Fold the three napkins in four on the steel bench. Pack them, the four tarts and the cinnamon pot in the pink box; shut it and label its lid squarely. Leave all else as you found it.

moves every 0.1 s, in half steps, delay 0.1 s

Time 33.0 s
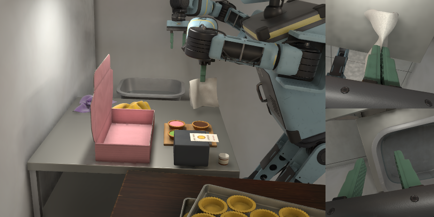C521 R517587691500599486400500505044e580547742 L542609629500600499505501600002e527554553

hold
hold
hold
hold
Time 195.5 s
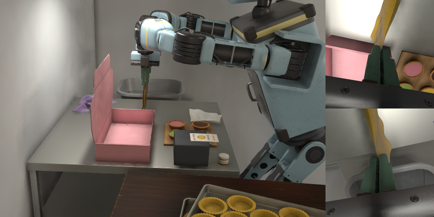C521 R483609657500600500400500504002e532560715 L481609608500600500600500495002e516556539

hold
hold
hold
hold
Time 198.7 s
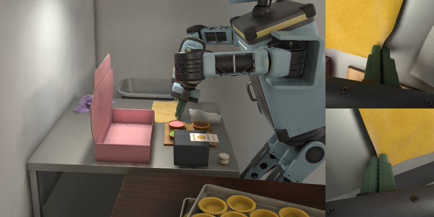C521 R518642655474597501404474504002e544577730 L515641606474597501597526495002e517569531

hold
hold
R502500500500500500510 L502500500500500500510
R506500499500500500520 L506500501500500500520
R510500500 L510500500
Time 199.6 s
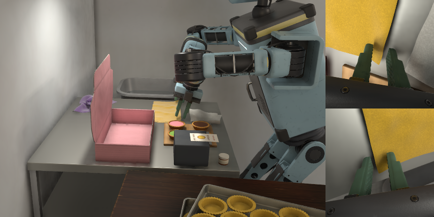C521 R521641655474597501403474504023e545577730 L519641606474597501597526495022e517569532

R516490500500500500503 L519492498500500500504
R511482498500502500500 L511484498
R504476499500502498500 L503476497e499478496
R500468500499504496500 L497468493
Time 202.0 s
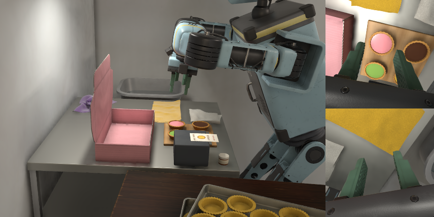C521 R518616644490599505439490579042e533565717 L512609588489599501599511495045e525552510

R492488480495534497500 L488484481499500494504
R490490479497534495500 L487484483499500494500
R490490479497532495503 L489486483499500494500
R492492480497532497500 L489488483499500494500
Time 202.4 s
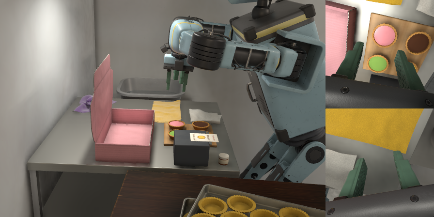C521 R517613640494600504458494591042e531564714 L510606585494600500600506495049e526552508

R492492482497530497500 L491488486499500494504
R492492482497528497500 L490490488
R492492482497526497500 L492492490501500496500
R496494483497524497500 L493496492501500496500
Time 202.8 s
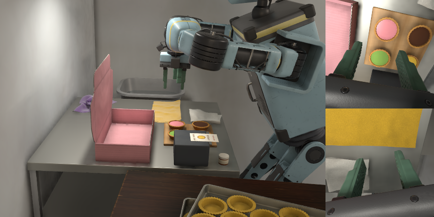C521 R515612636497600503480497598045e529564710 L508603582498600500600502495053e527551506

R495496485496522499504 L495498493
R494496489496520499500
R494496489498516498500 L500498500500500500503
R496498491498512498500
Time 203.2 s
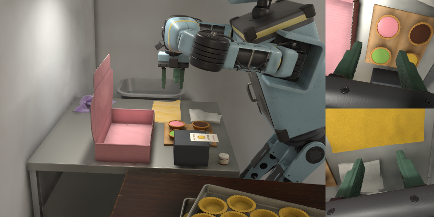C521 R513610632499600501498499600049e527564707 L507603580500600500600500495053e527552505

R497500493498510500500e499492496 L500500500
hold
R500500500500502500500
R500500500
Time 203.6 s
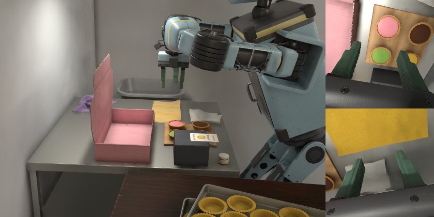C521 R513610631500600500504500600049e527563706 L507602580500600500600500495056e527552505

hold
hold
hold
R496514499500500500503
R492528498
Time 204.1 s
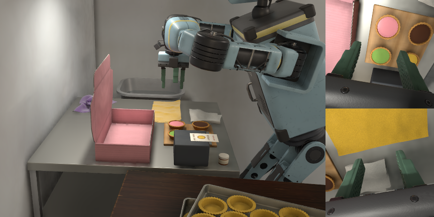C521 R513610631500600500504500600049e527563706 L507602580500600500600500495056e527552505

R488538499
R486542499
R486548499
R484552499
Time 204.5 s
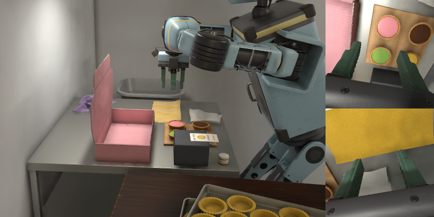C521 R510620631500600500505500600052e527569705 L507602580500600500600500495056e527552505

R484554499
R486554499
R488550499
R490548500500500500503
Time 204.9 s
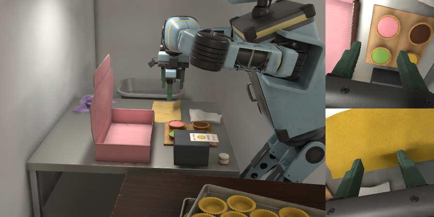C521 R507632630500600500504500600052e527575705 L507602580500600500600500495056e527552505

R490540498
R494534499e500510498
R498530502
R500526502
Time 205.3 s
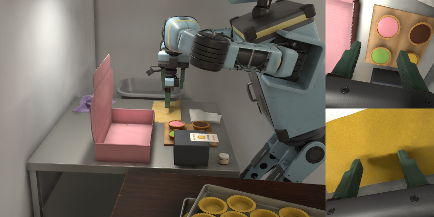C521 R505640630500600500504500600055e527578704 L507602580500600500600500495056e527552505

R500524500
R500522500
R500520500
R500516500
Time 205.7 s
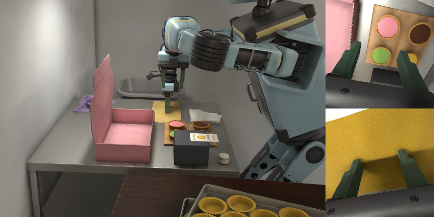C521 R505645630500600500505500600055e527581704 L507602580500600500600500495056e527552505

R500512500
R500510500500500500497
hold
hold
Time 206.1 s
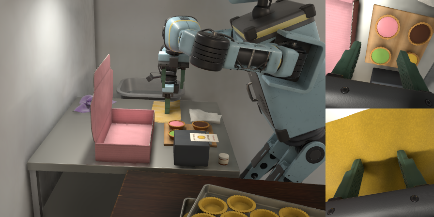C521 R505645630500600500504500600052e527582704 L507602580499600500600501495056e527552505

hold
hold
hold
R500510500500500500496
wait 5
R500510502500500500494
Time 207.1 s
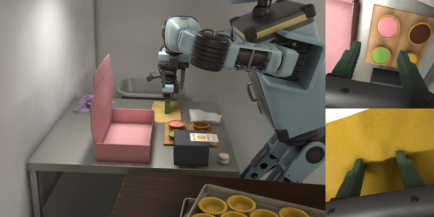C521 R505645630500600500504500600049e527582703 L507602580500600500600501495056e527552505

hold
hold
hold
R502510502500500500495
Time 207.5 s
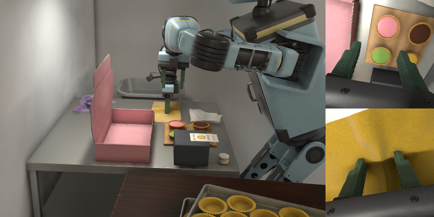C521 R505645630500600500504500600043e527582704 L507602580499600500600501495056e527552505

hold
hold
hold
R500510502500500498495
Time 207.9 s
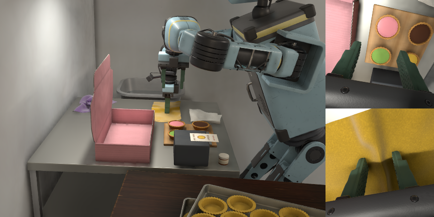C521 R505645630499600499504501600038e527582704 L507602580499600500600501495056e527552505

hold
hold
hold
R502510502502502500495
hold
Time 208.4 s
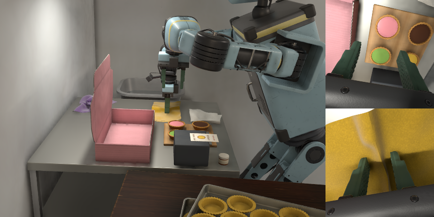C521 R505645630500600499504501600029e527582704 L507602580499600500600501495056e527552505

hold
hold
R502510500500500498495
hold
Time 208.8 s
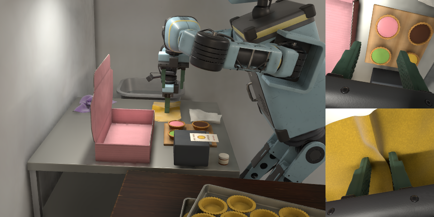C521 R505645630500600500505500600024e527582703 L507602580499600500600501495056e527552505

hold
hold
R502510502500500500495
hold
hold
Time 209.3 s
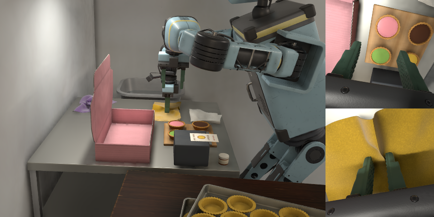C521 R505645630499600499505501600020e527582704 L507602580499600500600501495056e527552505

hold
R500510502502500498494
hold
hold
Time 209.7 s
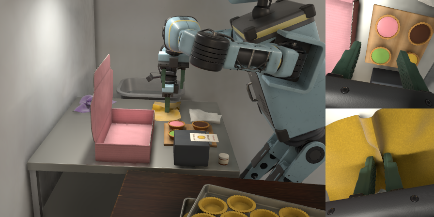C521 R505645630500600500505500600014e527582703 L507602580499600500600501495056e527552505

R502510502500500500500
R502510502500500500495
hold
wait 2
R500510502500500498497
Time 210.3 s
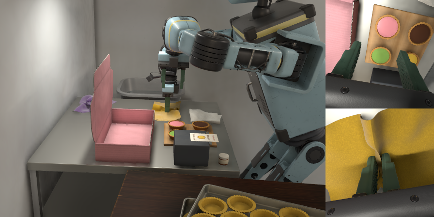C521 R505645630499600500504500600009e527582703 L507602580499600500600501495056e527552505

R502510502500500498504
hold
hold
R502510502500500498490
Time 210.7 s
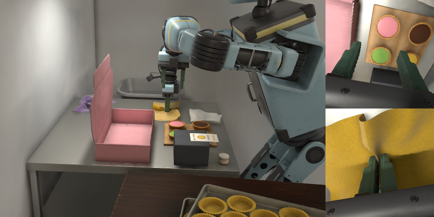C521 R505645630499600500504500600005e527582704 L507602580499600500600501495056e527552505

hold
hold
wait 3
R502504502
R502496502
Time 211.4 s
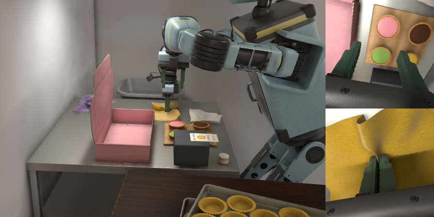C521 R505645630500600499504501600004e527582704 L507602580499600500600501495056e527552505

R500484502
R500474502
R500468502
R500464500
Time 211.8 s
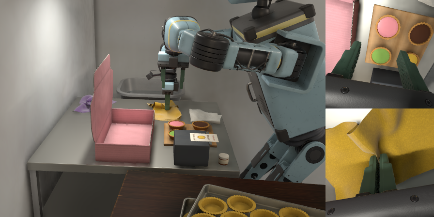C521 R505641630500600500504500600003e527579704 L507602580500600500600501495056e527552505

R500460500
R502460500e498472502
R502458500
R500456500
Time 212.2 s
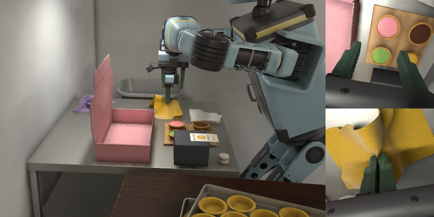C521 R505632631500600500504500600003e527574705 L507602580499600500600501495056e527551505

R500458502
R500456502
R500458500
R500460500
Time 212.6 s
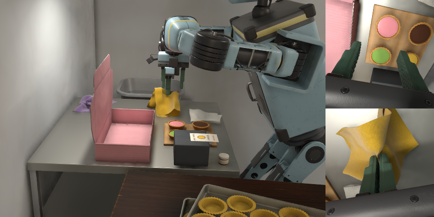C521 R505624631500600500504500600003e527571705 L507602580500600500600500495056e527551505

R502464500
R500466500
R500470500
R500476500
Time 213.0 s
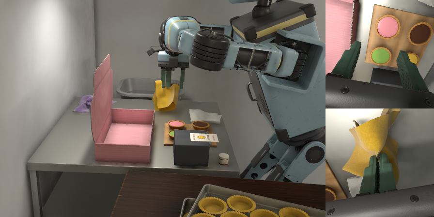C521 R505616631500600500504500600003e526567705 L507602580500600500600500495056e527551505

R500482500
R500486500
hold
hold
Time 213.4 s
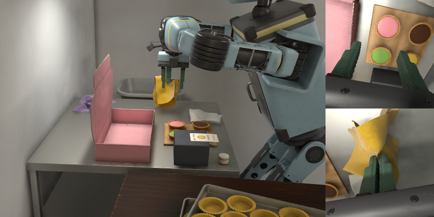C521 R505612631500600500504500600003e526565705 L507602580500600500600500495056e527551505

hold
hold
hold
hold
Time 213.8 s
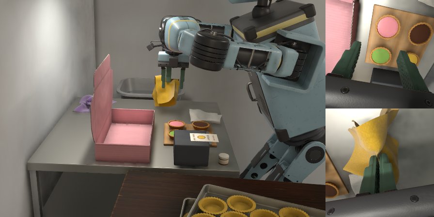C521 R505611631500600500504500600003e526565705 L507602580500600500600500495056e527551505

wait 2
R506500501496500501500
R514502503492500500500
R518502504488502499500
R521502505486502499500
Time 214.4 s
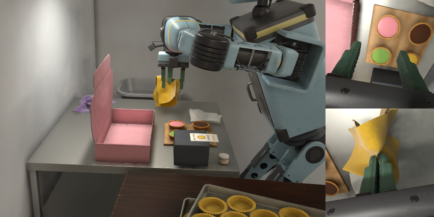C521 R507612631500600496505504600003e527565707 L507602580500600500600500495056e527551505

R526502504484500499500e519508537
R528502504482500496500
R529502506478502497500
R533504507476502497500
